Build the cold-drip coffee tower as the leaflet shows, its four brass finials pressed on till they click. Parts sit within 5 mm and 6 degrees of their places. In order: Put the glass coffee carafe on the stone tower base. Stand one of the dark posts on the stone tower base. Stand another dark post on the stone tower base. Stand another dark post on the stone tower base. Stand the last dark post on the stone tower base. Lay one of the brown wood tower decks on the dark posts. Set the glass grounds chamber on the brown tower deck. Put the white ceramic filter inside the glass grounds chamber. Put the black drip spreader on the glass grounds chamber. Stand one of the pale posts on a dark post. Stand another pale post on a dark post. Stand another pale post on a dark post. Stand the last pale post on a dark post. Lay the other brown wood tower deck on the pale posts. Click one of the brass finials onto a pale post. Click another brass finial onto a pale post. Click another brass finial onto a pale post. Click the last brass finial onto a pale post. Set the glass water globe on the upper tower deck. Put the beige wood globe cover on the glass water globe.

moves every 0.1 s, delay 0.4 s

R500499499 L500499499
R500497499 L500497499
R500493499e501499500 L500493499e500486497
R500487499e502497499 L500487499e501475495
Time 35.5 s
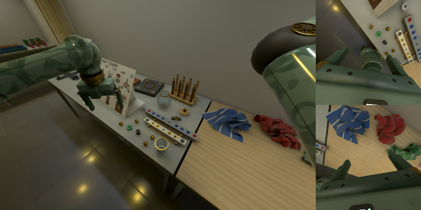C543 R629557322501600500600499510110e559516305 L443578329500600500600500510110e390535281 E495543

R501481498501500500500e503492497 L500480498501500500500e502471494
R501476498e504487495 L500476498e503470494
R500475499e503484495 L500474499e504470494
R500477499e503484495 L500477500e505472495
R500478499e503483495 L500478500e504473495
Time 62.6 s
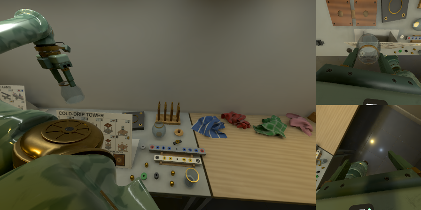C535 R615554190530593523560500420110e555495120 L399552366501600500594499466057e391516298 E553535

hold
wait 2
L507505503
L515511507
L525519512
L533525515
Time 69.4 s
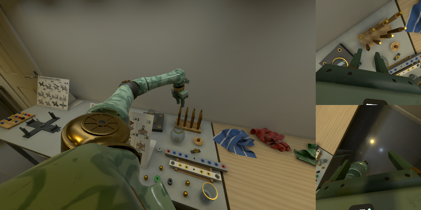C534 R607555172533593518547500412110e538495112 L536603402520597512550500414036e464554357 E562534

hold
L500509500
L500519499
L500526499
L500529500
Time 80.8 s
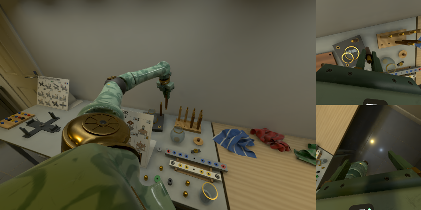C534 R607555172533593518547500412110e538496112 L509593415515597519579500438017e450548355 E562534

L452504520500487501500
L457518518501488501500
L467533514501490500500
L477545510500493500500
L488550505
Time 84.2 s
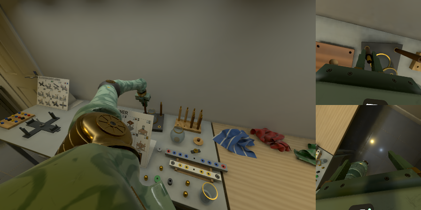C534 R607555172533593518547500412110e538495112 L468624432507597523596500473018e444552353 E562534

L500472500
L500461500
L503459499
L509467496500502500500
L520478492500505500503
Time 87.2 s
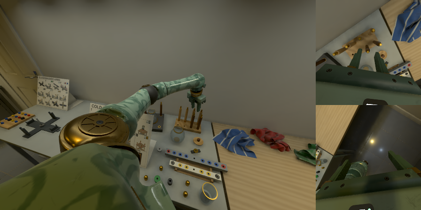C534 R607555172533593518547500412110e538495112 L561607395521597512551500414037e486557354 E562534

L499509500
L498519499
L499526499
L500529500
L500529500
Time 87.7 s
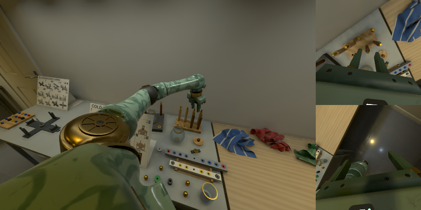C534 R607555172533593518547500412110e538495112 L561607395521597512550500413037e486558354 E562534

L499526499
L499519500
L500512500
L500506500
hold
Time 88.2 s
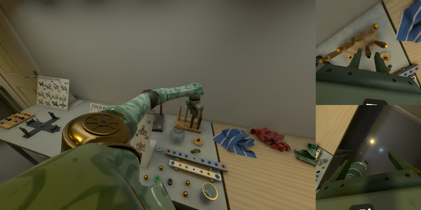C534 R607555172533593518547500412110e538495112 L560621395521597512550500413037e486563353 E562534

hold
L500499499500500500463
hold
hold
hold
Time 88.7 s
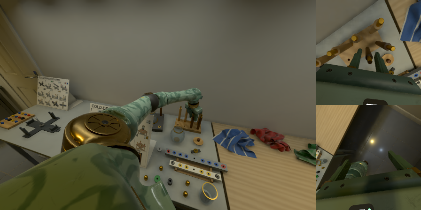C534 R607555172533593518547500412110e538495112 L560627395521597512550500413037e487566352 E562534

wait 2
L499490500e497493503
L498480500500499500500e495488505
L494473500500497500500
L489471500500495500500
L480478500500491500500
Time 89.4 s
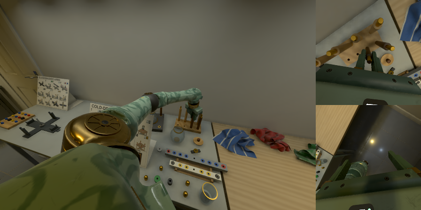C534 R607555172533593518547500412110e538495112 L560627395521597512550500413017e487566352 E562534

L471488500500486500500
L466493501499484500500
L463494501499483500500
L462495500500482500500
L461495500500481500500
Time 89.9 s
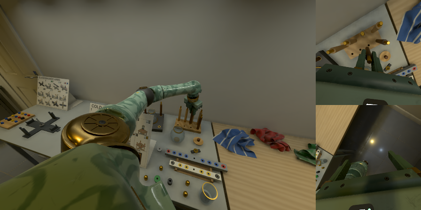C534 R607555172533593518547500412110e537495112 L555615395520597514557500418017e480559355 E562534

L461495500499481500500
L462495500499482500500
L462496500499482501500
L462495500499482501500
L462495499500482500500
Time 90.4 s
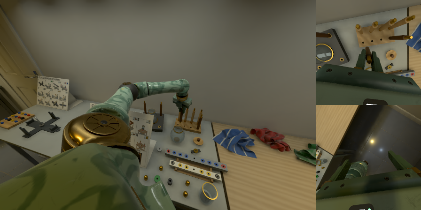C534 R607555172533593518547500412110e538495112 L536611395515597520581500441017e461555356 E562534

L462495499500482500500
L463496500499482500500
L466498500499483500500
L473507500500487500500
L480515500500491501500
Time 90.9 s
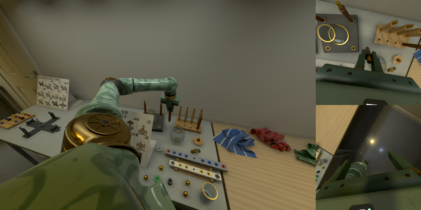C534 R607555172533593518547500412110e538495112 L515608395507597524596500472017e445548354 E562534

L489519500500495501500
L496517500
L500510499
L500503499
hold
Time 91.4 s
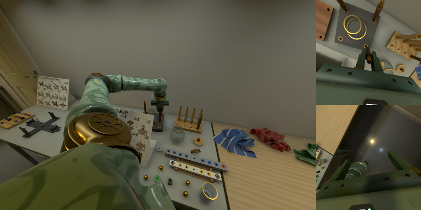C534 R607555172533593518547500412110e538495112 L499611394501597524600500499017e435543350 E562534

hold
L501505501
L502510501
L502511501
L500509500
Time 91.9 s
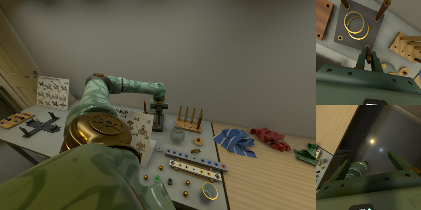C534 R607555172533593518547500412110e538495112 L498616394500597524600500500017e436544350 E562534

L500508500
L500508500
L500509500
L500508500
L500504500
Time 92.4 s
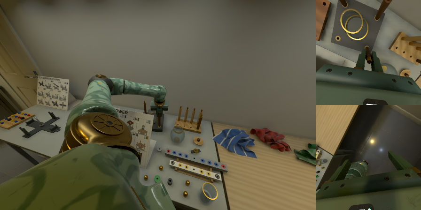C534 R607555172533593518547500412110e537495112 L499620395500597524600500500017e437545351 E562534

hold
hold
L500500499500500499517
hold
L499500500500500500500
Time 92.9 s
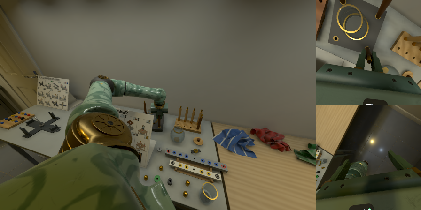C534 R607555172533593518547500412110e538495112 L499624395500597524600500500017e438546351 E562534

hold
L500494500
L500485500
L500473500
L500462500
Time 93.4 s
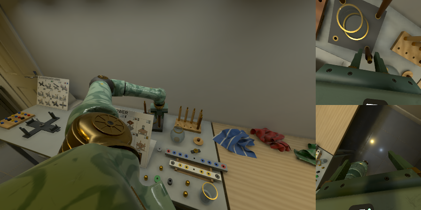C534 R607555172533593518547500412110e538495112 L498625395501597524600499500034e438546351 E562534

L503460500500501500500
L509466500500503500500
L520477499500506500503
L534486499500510500500
L545492498500514501500
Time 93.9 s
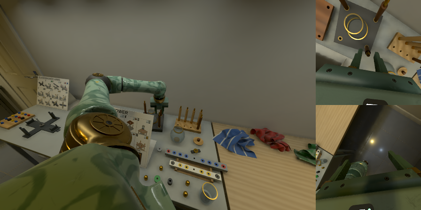C534 R607555172533593518547500412110e538495112 L499611395501597525600499500034e436543350 E562534

L551495498500515501500e540515512
L553495497500516500500
L553494497501516499500
L552495497501516499500
L553495497501516500500
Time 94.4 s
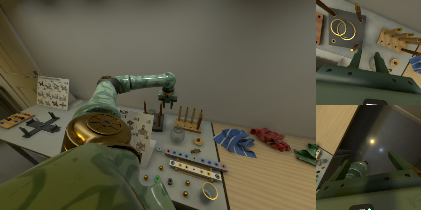C534 R607555172533593518547500412110e538495112 L515602394504597523598500482037e444547353 E562534

L553494497501517500500
L553494497501516499500
L551495497500515499500
L549496497500515499500
L541502498501513499500
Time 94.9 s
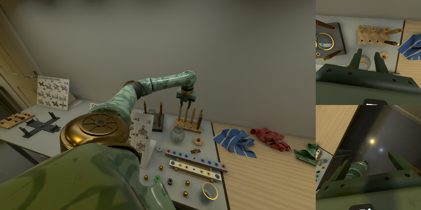C534 R607555172533593518547500412110e538495112 L544600393511597521588500453037e468553357 E562534

L529512499501509500500
L516519500501505500500
L506520500501502499500
L501514500
L499506501
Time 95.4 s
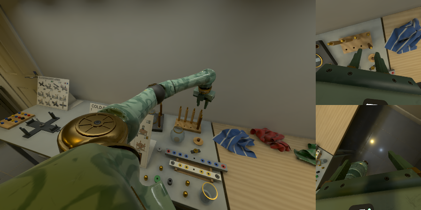C534 R607555172533593518547500412110e537495112 L569599392517597517573499431037e494555353 E562534

L500501500
hold
hold
L499507499
L498515499
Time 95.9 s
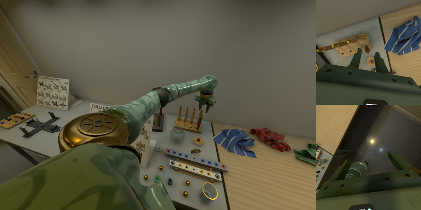C534 R607555172533593518547500412110e538495112 L572606392518597517571500429037e498558350 E562534

L498521499
L499524499
L500525499
L500524500
L500522500
L500519500
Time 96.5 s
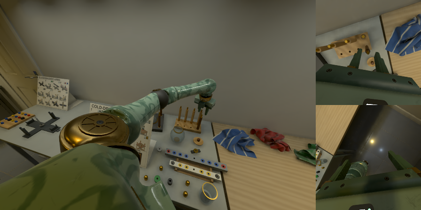C534 R607555172533593518547500412110e538495112 L572612392518597517571500429037e498561350 E562534

L500514499
L499509500
hold
hold
L500500499500500500463
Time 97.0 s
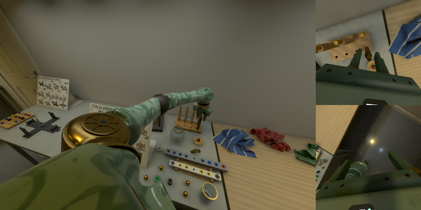C534 R607555172533593518547500412110e538495112 L572625391518597517571500429037e499566348 E562534

hold
hold
hold
hold
hold
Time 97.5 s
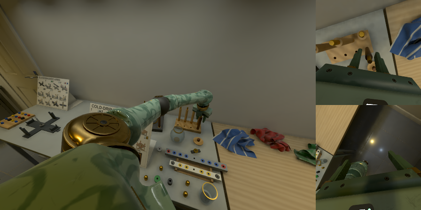C534 R607555172533593518547500412110e538495112 L572627391518597517571500429028e499567348 E562534

L499489500
L499477500
L500465501e496483506
L500458500
L500464500
L499476500
L500487500
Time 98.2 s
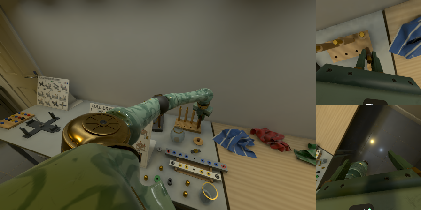C534 R607555172533593518547500412110e538495112 L572623391518597517571500429016e498566348 E562534

hold
hold
hold
B499501500
B495505500
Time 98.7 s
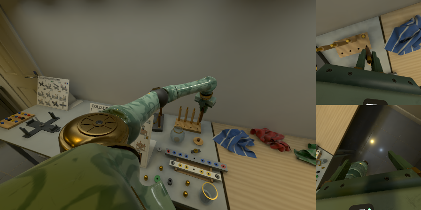C534 R607555172533593518547500412110e538495112 L572607391518597517571500429016e497559351 E562534

B489510499
B483516498
B478521498
B474525498
B470528498
B467531497
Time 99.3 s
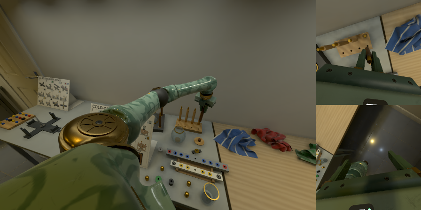C534 R607555172533593518547500412110e537495112 L572607391517597517571500429016e497559351 E562534

B465533497
B465534497
B465533498
L500500500 B466532498
B467531497
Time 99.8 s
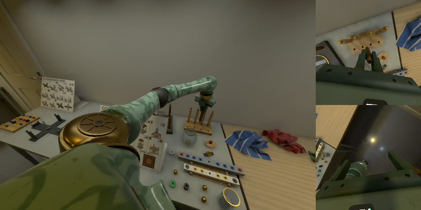C534 R607555172533593518547500412110e537495112 L572607391517597517571500429016e497559351 E562534

B470528497
B474524498
B479520499
B484515499
B489510499
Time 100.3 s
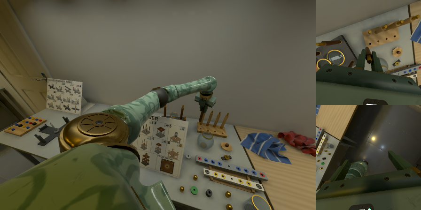C534 R607555172533593518547500412110e538495112 L572607391518597517571500429016e497559351 E562534

B495505499
hold
hold
hold
hold
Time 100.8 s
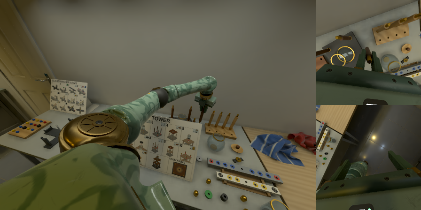C534 R607555172533593517547500412110e538495112 L572607391518597517571500429016e498559350 E562534

hold
E487503
E459509
E425517
E398524
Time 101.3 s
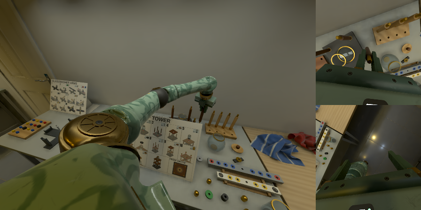C534 R607555172533593518547500412110e538495112 L572607391518597517571500429016e497559351 E562534

E386527
E393525
E418519
hold
hold
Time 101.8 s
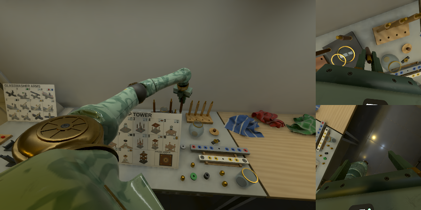C537 R618553202528593525568500426110e565494126 L528606405513597521586500450016e466557347 E547537

hold
hold
hold
hold
hold
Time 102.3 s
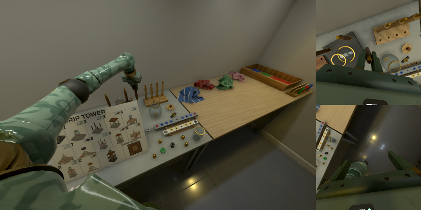C543 R618551252515593534591500459110e600492162 L455604403503597524599500488016e421555325 E524543

L500489499
L499477498500501500500
L496464495500503500500
L492456492500505500500
L486459485500508500500
L480469478499512501500
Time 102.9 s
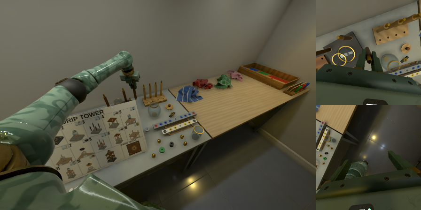C543 R618551253515593534592500460110e600492163 L454601403503597524599500488016e420554325 E524543

L475484472499516500500
L472497468499519500500
L471509466499519500500
L471516466499519500500
L471520466499519500500
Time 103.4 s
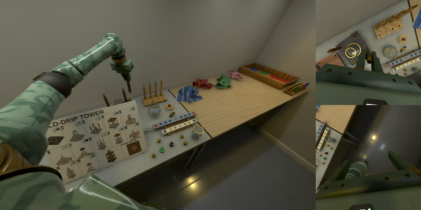C543 R618551253515593534592500460110e600492163 L447582395507597524596500473016e411548322 E524543

L471522466499519500500
L471527467499519500500
L474534469499517500500
L481541477499513500500
L488543485500508500500
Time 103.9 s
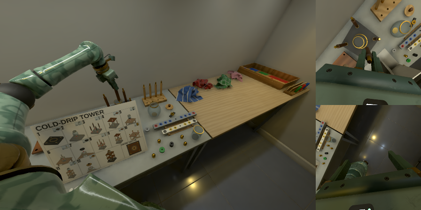C543 R618551253515593534592500460110e600492163 L432588377514597520581500442016e389549308 E523543

L494535493500504500500
L498523497
L499511499
hold
hold
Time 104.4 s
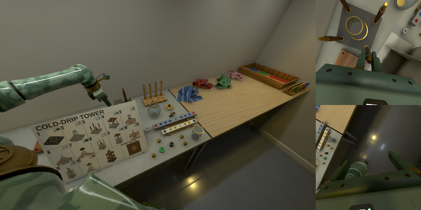C543 R618551253515593534592500460110e600492163 L422608365518597516565500424016e377546294 E523543

hold
L500505501
L500511502
L501511501
L500509500
L500508500
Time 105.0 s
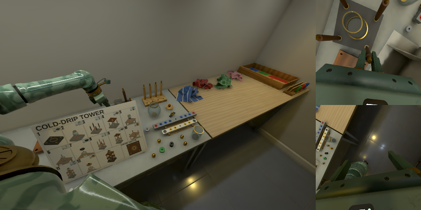C543 R618551253515593534592500460110e600492163 L421613365518597516564500423016e377547294 E524543

L500508500
L500509500
L500508500
L500505500
hold
